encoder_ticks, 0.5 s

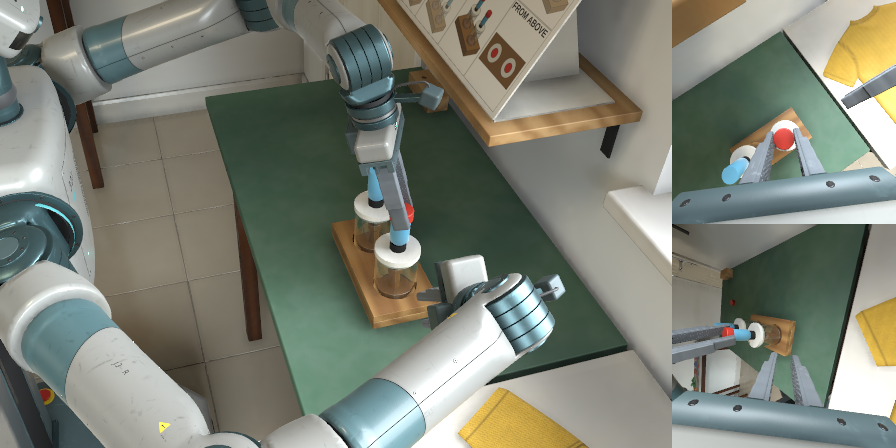R joints 103 68 -93 90 -44 80 -158, 580 -344 944, 0 71 -71, 1 -71 -71, 26. L joints 109 -4 -84 80 94 -89 60, 593 -185 983, 25 -13 -96, -43 -90 1, 35. Torso joints 521. Base. Camera 251 -992 1720, 21 72 -66, 96 -27 1
3220,2819,986,3078,1549,2963,251,26,3291,2007,1092,2961,3120,1036,2730,35,521,0,0,2048

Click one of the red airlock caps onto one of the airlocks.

3220,2819,986,3078,1549,2964,251,26,3291,2004,1089,2959,3120,1033,2729,52,520,0,0,2048
